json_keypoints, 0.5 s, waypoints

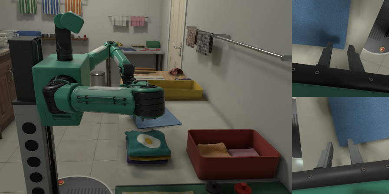R 413 -28 56, 1 31 -95, 99 15 6, 32. L 373 202 54, 6 -27 -96, -99 -16 -2, 32. Base. Camera 315 -1192 610, 11 93 -34, 99 -10 3
{"right": {"points": [412.8, -66.0, 169.9, 388.0, -32.4, 54.5, 439.0, -24.5, 57.3]}, "left": {"points": [366.6, 235.0, 169.4, 347.9, 198.3, 53.8, 399.1, 206.3, 54.6]}, "base": [0.0, 0.0, 0.000]}

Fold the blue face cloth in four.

{"right": {"points": [419.8, -62.8, 173.4, 392.6, -30.0, 58.3, 443.4, -21.3, 60.3]}, "left": {"points": [369.0, 234.3, 173.9, 350.5, 196.9, 58.4, 401.5, 205.5, 59.1]}, "base": [0.0, -0.1, 0.000]}
